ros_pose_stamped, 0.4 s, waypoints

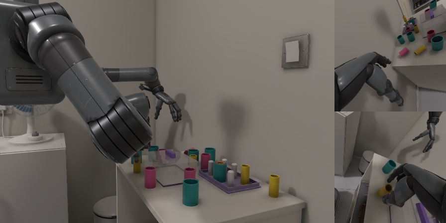R 384 -2 62, 0 1 -100, 55 84 0, 25, tips 17 18 124, 26 74 125, 6 44 74, -13 40 67. L 659 283 150, 0 1 -100, -50 87 1, 96, tips 17 13 122, 29 -106 123, 6 -107 125, -18 -107 121. Camera 26 -845 319, 49 87 -10, 87 -49 1
right_pose: {position: {x: 0.3840, y: -0.0017, z: 0.0615}, orientation: {x: -0.287, y: -0.958, z: -0.003, w: 0.002}}
right_gripper: {position: 0.0249}
right_thumb: {thumb_x: 0.0167, thumb_y: 0.0179, thumb_z: 0.1235}
right_index: {index_x: 0.0260, index_y: 0.0743, index_z: 0.1249}
right_middle: {middle_x: 0.0056, middle_y: 0.0442, middle_z: 0.0745}
right_ring: {ring_x: -0.0131, ring_y: 0.0402, ring_z: 0.0666}
left_pose: {position: {x: 0.6587, y: 0.2830, z: 0.1502}, orientation: {x: 0.258, y: -0.966, z: -0.004, w: 0.002}}
left_gripper: {position: 0.0960}
left_thumb: {thumb_x: 0.0169, thumb_y: 0.0126, thumb_z: 0.1220}
left_index: {index_x: 0.0291, index_y: -0.1060, index_z: 0.1235}
left_middle: {middle_x: 0.0056, middle_y: -0.1069, middle_z: 0.1246}
left_ring: {ring_x: -0.0180, ring_y: -0.1070, ring_z: 0.1210}

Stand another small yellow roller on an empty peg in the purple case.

right_pose: {position: {x: 0.3842, y: -0.0017, z: 0.0574}, orientation: {x: -0.285, y: -0.958, z: -0.003, w: 0.002}}
right_gripper: {position: 0.0159}
right_thumb: {thumb_x: 0.0167, thumb_y: 0.0231, thumb_z: 0.1235}
right_index: {index_x: 0.0258, index_y: 0.0674, index_z: 0.1248}
right_middle: {middle_x: 0.0056, middle_y: 0.0434, middle_z: 0.0737}
right_ring: {ring_x: -0.0133, ring_y: 0.0403, ring_z: 0.0659}
left_pose: {position: {x: 0.6588, y: 0.2830, z: 0.1502}, orientation: {x: 0.258, y: -0.966, z: -0.004, w: 0.002}}
